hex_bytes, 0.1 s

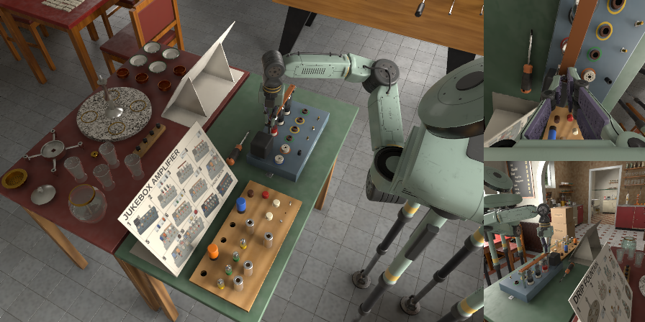R 85 1028 982, 0 100 0, 98 0 -19, 8. Base. Camera 1189, -1 79 61, 100 2 0

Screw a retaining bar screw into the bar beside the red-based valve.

8037F18007FF7FEA9FF48800800800
